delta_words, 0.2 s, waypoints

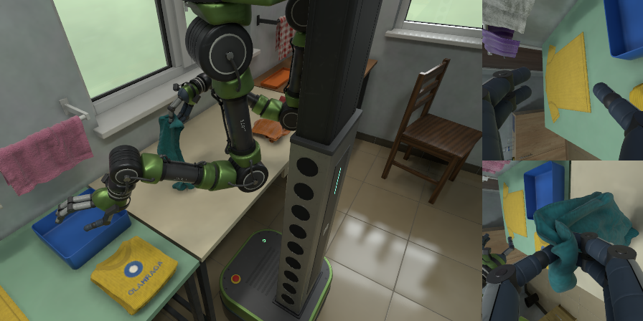R -267 542 925, -55 69 -47, 32 70 64, 0, tips 0 -8 141, 12 8 144, -12 8 144. L -455 592 501, -86 44 -24, 37 88 29, 70, tips 0 44 146, 12 -44 147, -12 -43 147. Base. Camera 979, -2 62 78, 100 3 0

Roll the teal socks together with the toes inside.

R right 9 down 25 away 21 tipright 1t500517491i500486494m500486494 L right 0 close 1t500500500i500500500m500500500
